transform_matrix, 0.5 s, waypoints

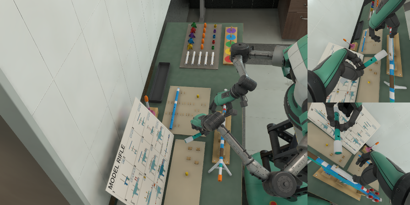R 435 15 1025, 1 0 -100, 100 -4 1, 36, tips 15 21 124, 24 72 125, 6 72 125, -10 40 66, -21 39 59. L 520 152 1064, 0 0 -100, -50 87 0, 11, tips 15 -31 124, 23 -58 125, 6 -57 126, -9 -40 61, -20 -38 57. Base. Camera 540 981 2188, 15 -66 -74, -99 -9 -12
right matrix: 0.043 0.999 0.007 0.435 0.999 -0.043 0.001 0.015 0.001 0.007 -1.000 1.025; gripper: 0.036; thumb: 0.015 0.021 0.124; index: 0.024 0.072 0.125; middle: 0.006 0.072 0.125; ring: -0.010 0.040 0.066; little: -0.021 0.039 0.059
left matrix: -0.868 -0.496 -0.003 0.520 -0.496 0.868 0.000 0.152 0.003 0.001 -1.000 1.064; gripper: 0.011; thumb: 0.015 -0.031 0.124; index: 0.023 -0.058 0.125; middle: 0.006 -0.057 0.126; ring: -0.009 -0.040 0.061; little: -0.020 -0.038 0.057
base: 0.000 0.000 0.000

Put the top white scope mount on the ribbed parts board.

right matrix: 0.098 0.995 0.004 0.418 0.995 -0.098 0.000 0.031 0.001 0.004 -1.000 0.989; little: -0.021 0.040 0.059
left matrix: -0.991 -0.136 -0.003 0.561 -0.136 0.991 0.006 0.201 0.002 0.007 -1.000 1.073; gripper: 0.000; thumb: 0.016 -0.042 0.121; index: 0.023 -0.054 0.124; middle: 0.006 -0.051 0.123; ring: -0.010 -0.040 0.060; little: -0.020 -0.038 0.056
base: 0.000 0.000 -0.001
